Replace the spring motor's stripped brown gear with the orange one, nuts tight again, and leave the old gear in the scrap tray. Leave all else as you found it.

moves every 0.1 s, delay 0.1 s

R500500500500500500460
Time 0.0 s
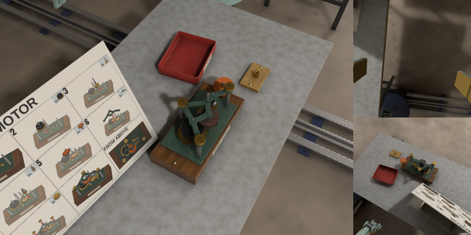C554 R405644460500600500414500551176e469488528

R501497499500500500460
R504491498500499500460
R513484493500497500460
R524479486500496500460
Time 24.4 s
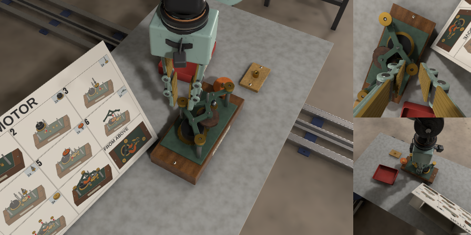C554 R502669393500600500406500533032e518508482

R500500500500542500500
R500500500500542500500
R500500500500542500500
R500500500500542500500
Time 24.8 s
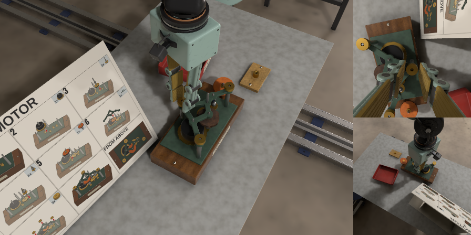C554 R502669393500600500442500581032e518508482

R500500500500541500500
R500500500500541500500
R500500500500542500500
R500500500500538500487
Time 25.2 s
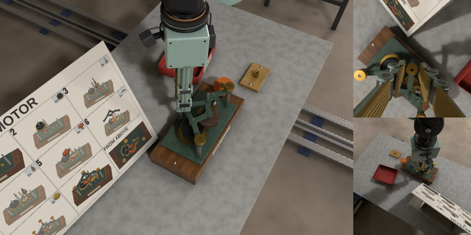C554 R502669393500600500499500600032e518508482

R500500500500524500500
R500500500500510500500
hold
hold
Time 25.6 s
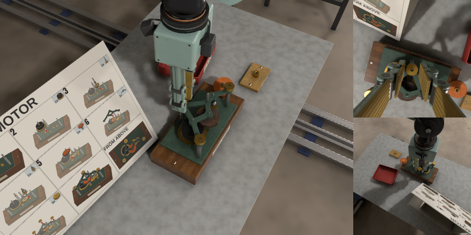C554 R502669393500600500536500593032e518508482

hold
hold
R500500500500500500492
hold
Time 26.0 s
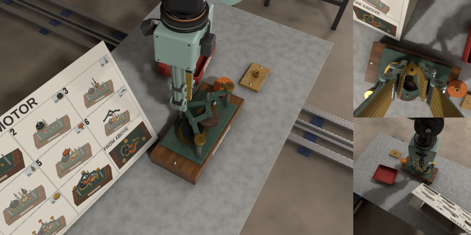C554 R502669393500600500536500593024e518508482

hold
R500500500500483500504
R500500500500465500500
R500500500500458500500
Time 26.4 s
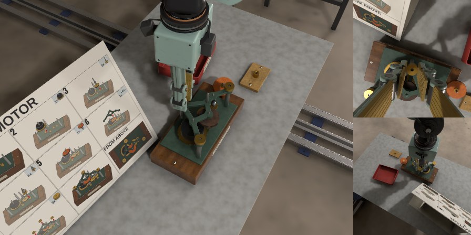C554 R502669393500600500528500596024e518508482

R500500500500458500500
R500500500500458500500
R500500501500458500500
R500500501500458500500
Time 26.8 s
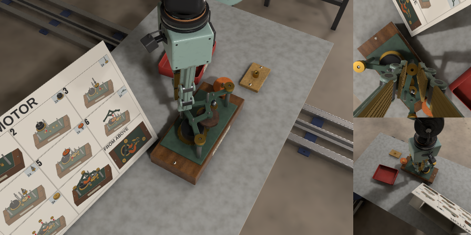C554 R502669393500600500467500594024e518508482

R500500501500458500500
R500500501500458500500
R500500501500457500500
R500500501500457500500
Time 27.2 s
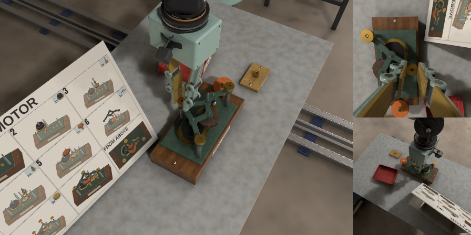C554 R502669393500600500419500558024e518508482

R500500501500458500500
R500500501500458500500
R500500501501458500500
R500500501501458500500
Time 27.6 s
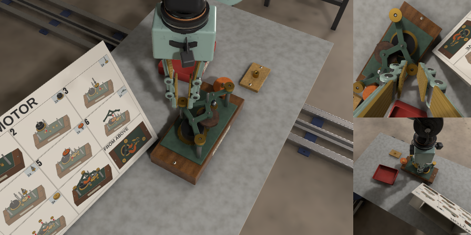C554 R502669393500600499400500500024e518508482

R500500501500458500500
R500500501500458500500
R500500501500458500500
R500500500501458500500
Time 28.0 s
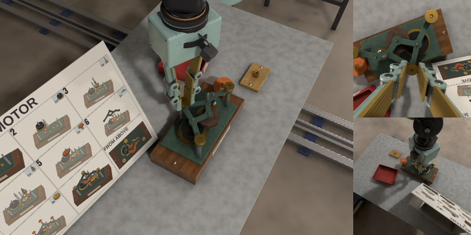C554 R502669393500600499418500442024e518508482

R500500501500458500500
R500500500500458500500
R500500501500458501500
R500500500500458500500
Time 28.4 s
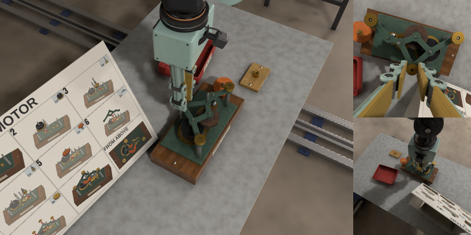C554 R502669393500600500467500406024e518508482

R500500500500458500500
R500500500500458500500
R500500500500458501500
R500500500500457500500
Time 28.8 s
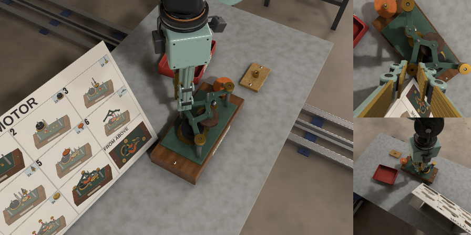C554 R502669393500600500527500404024e518508482

R500500500500457500500
R500500500500458500500
R500500500500465500510
R500500500500480500508
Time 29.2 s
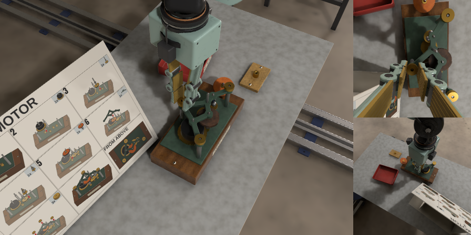C554 R502669393500600500578500438024e518508482

hold
hold
hold
hold
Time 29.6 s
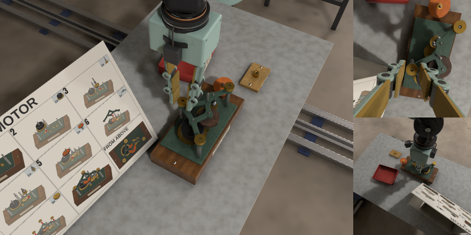C554 R502669393500600500588500453032e518508482

R500500500500507500500
R500500500500522500500
R500500500500536500500
R500500500500542500500
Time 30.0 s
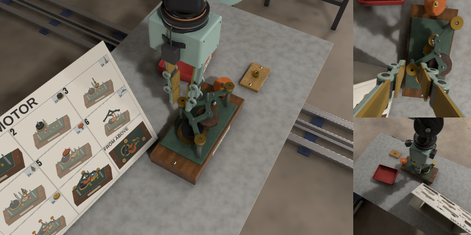C554 R502669393500600500581500441032e518508482

R500500500500542500500
R500500500500542500500
R500500500500542500500
R500500500500542500500
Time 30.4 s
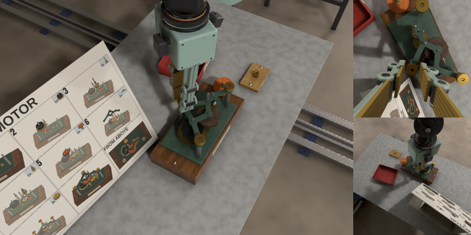C554 R502669393500600500532500405032e518508482

R500500500500542500500
R500500500500541500500
R500500500500541500500
R500500500500542500500
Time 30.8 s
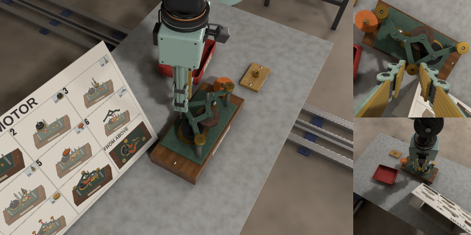C554 R502669393500600500472500404032e518508482

R500500500500542500500
R500500500500542500500
R500500500500542500500
R500500500500542500500
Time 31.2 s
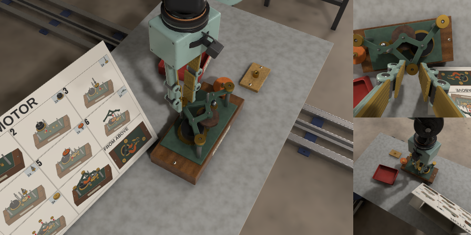C554 R502669393500600500422500437032e518508482

R500500500500542500500
R500500500500542500500
R500500500500541500500
R500500500500541500500
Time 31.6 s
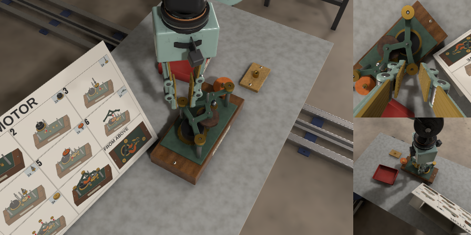C554 R502669393500600500400500494032e518508482

R500500500500542500500
R500500500500542500500
R500500500500542500500
R500500500500542500500
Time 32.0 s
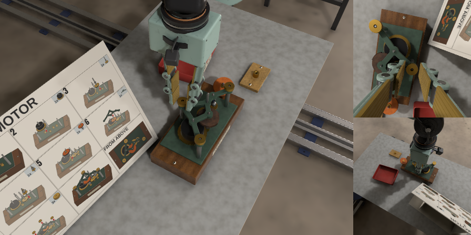C554 R502669393500600500415500552032e518508482

R500500500500542500500
R500500500500542500500
R500500500500542500500
R500500500500542500500
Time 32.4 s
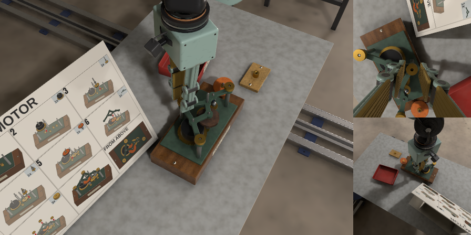C554 R502669393500600500461500592032e518508482

R500500500500542500500
R500500500500541500487
R500500500500532500500
R500500500500517500500
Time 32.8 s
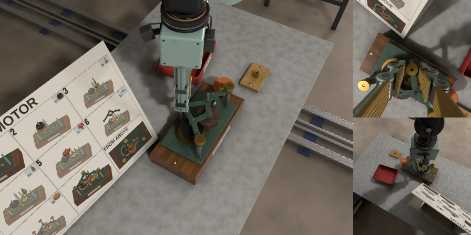C554 R502669393500600500521500598031e518508482

R500500500500506500500
hold
R500500500500500500493
R500500500500500500504
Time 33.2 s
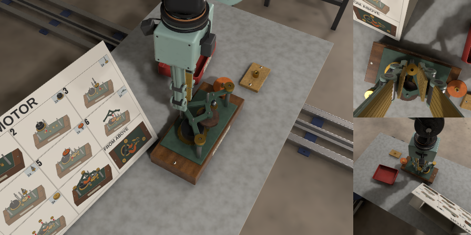C554 R502669393500600500536500593023e518508482

hold
R500500500500489500500
R500500500500472500500
R500500500500461500500
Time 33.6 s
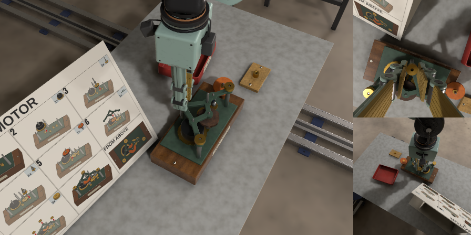C554 R502669393500600500526500597023e518508482

R500500500500458500500
R500500500500458500500
R500500501500458500500
R500500501500458500500
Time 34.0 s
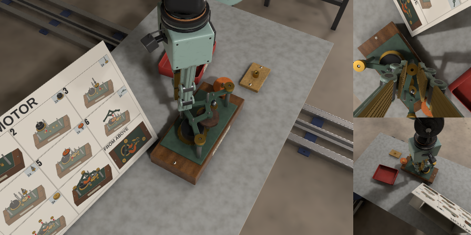C554 R502669393500600500466500594023e518508482

R500500501500458500500
R500500500500457500500
R500500500500458500500
R500500500500458500500
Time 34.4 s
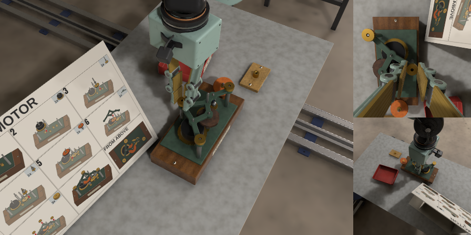C554 R502669393500600500418500557023e518508482

R500500501500458500500
R500500501500458500500
R500500501500458500500
R500500500501458500500
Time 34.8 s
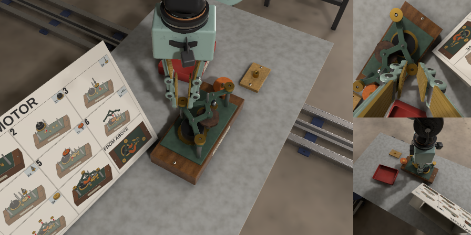C554 R502669393500600499400500499023e518508482

R500500500501458500500
R500500500500458500500
R500500501499457500500
R500500501499457500500
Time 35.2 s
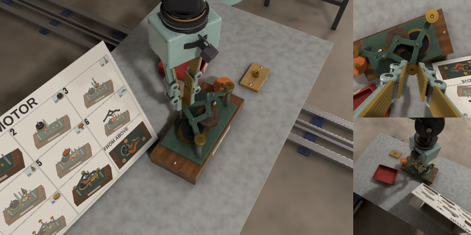C554 R502669393500600500419500441023e518508482

R500500500501458501500
R500500500501458501500
R500500500500458500500
R500500501499458499500
